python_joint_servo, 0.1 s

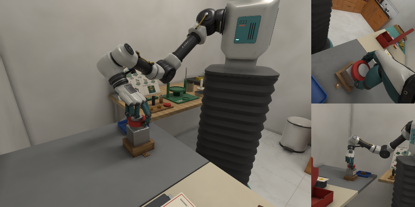R joints 31 29 82 66 -107 -74, 482 -324 125, 1 0 -100, 11 99 0, 66, tips 16 6 124, 24 87 126, 7 87 125, -10 40 66, -22 39 60. Torso joints 405. Camera 916 -34 387, -84 -41 -35, -44 90 1
arm.servo_j([0.533, 0.511, 1.439, 1.157, -1.865, -1.296])
arm.gripper.move(0.066)
arm.move_thumb(0.016, 0.006, 0.124)
arm.move_index(0.024, 0.087, 0.126)
arm.move_middle(0.007, 0.087, 0.125)
arm.move_ring(-0.010, 0.040, 0.066)
arm.move_little(-0.022, 0.039, 0.060)
torso.move(0.405)

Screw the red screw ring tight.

arm.servo_j([0.531, 0.512, 1.439, 1.159, -1.860, -1.289])
arm.gripper.move(0.050)
arm.move_thumb(0.015, 0.006, 0.124)
arm.move_index(0.024, 0.089, 0.126)
arm.move_middle(0.007, 0.086, 0.125)
arm.move_little(-0.021, 0.039, 0.060)
